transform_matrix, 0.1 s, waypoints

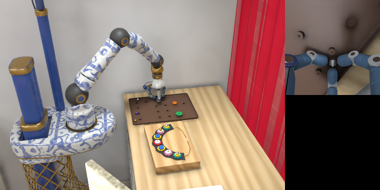R 490 256 850, 0 1 -100, -1 100 1, 19, tips 0 -18 133, 15 9 132, -15 9 133. Base. Camera 245 -1366 1871, 8 85 -52, 99 -12 -4
matrix: -1.000 -0.009 0.001 0.490 -0.009 1.000 0.009 0.256 -0.001 0.009 -1.000 0.850; gripper: 0.019; thumb: 0.000 -0.018 0.133; index: 0.015 0.009 0.132; middle: -0.015 0.009 0.133
base: 0.000 0.000 0.000

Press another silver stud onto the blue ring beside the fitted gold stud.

matrix: -1.000 -0.006 0.004 0.490 -0.006 1.000 0.012 0.256 -0.004 0.012 -1.000 0.850; gripper: 0.005; thumb: 0.000 -0.010 0.133; index: 0.009 0.005 0.133; middle: -0.008 0.005 0.133
